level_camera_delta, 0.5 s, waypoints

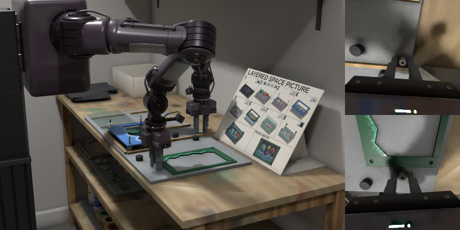R -54 583 1411, 0 100 0, 54 0 -84, 26. L 110 581 1746, 0 100 0, 90 0 43, 26. Base. Camera 609, 0 28 96, 100 0 0

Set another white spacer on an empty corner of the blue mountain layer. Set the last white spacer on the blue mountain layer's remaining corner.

R500500500499499500474 L500499500500500500474 B500500500
